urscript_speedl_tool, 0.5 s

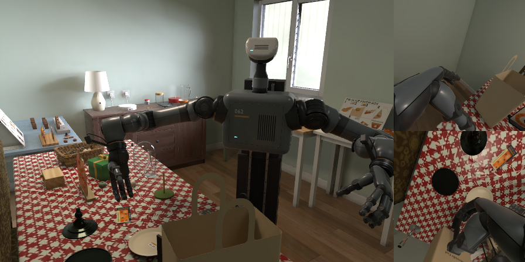R -242 436 866, 38 36 -85, -10 93 35, 60, tips 17 7 124, 27 83 125, 6 84 125, -16 84 121. L 428 406 729, -78 63 -6, -9 -1 100, 96, tips 17 13 122, 29 -106 123, 6 -107 125, -18 -107 121. Base. Camera 715, 0 27 96, 100 -1 0

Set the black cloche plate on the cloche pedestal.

speedl(in_tool([0.111, 0.094, -0.121, -0.36, 0.47, 0.20]), a=5) # right
rq_move(153) # right
set_thumb([0.000, 0.025, -0.002]) # right
set_index([-0.003, -0.020, -0.002]) # right
set_middle([0.000, -0.016, -0.002]) # right
set_ring([0.001, -0.011, 0.000]) # right
speedl(in_tool([0.000, 0.000, 0.000, 0.00, 0.00, 0.00]), a=5) # left
rq_move(0) # left
set_thumb([0.000, 0.000, 0.000]) # left
set_index([0.000, 0.000, 0.000]) # left
set_middle([0.000, 0.000, 0.000]) # left
set_ring([0.000, 0.000, 0.000]) # left
set_base([0.000, 0.000, 0.000])
